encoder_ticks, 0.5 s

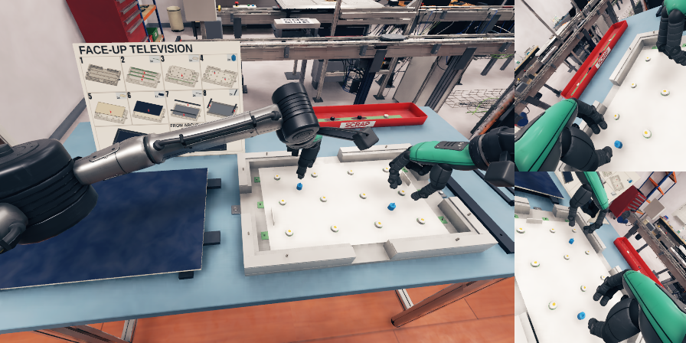R joints 81 103 -83 123 96 -45 -12, 405 -358 81, 0 0 -100, 87 50 0, 27, tips 15 26 124, 24 68 125, 6 68 126, -10 40 66, -22 39 59. L joints 81 7 -80 90 46 -74 54, 485 -158 80, -1 0 -100, -87 50 1, 27, tips 15 -26 124, 24 -68 125, 6 -68 125, -10 -40 66, -21 -39 59. Torso joints 260. Base. Head -6 40. Camera 131 -9 446, 69 -8 -72, -10 -99 1
2974,3215,1101,3453,3138,1532,1909,27,15,26,124,24,68,125,6,68,126,-10,40,66,-22,39,59,2971,2123,1134,3074,2574,1200,2657,27,15,-26,124,24,-68,125,6,-68,125,-10,-40,66,-21,-39,59,260,0,0,2048,1979,2500

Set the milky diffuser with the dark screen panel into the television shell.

2974,3214,1101,3452,3138,1532,1909,27,15,26,124,24,68,125,6,68,126,-10,40,66,-21,39,59,2971,2123,1134,3074,2573,1201,2657,58,15,7,125,19,-102,125,5,-42,83,-10,-40,66,-21,-39,59,260,0,0,2048,1980,2499
